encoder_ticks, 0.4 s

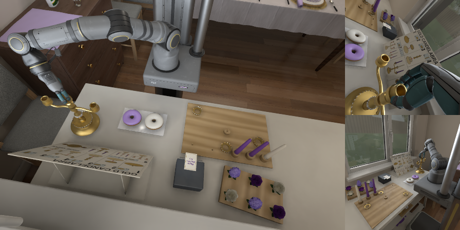R joints 33 54 -46 59 68 96 -118, 413 -353 1010, -1 -1 -100, 71 70 -2, 22, tips 12 21 105, 18 55 106, 3 56 105. Torso joints 577. Base. Camera 775 109 1597, -52 -3 -86, -15 99 5
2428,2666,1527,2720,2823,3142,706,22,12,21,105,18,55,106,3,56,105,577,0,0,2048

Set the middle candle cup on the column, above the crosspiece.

2427,2668,1530,2726,2823,3136,701,8,15,37,101,18,43,103,4,52,104,577,0,0,2048
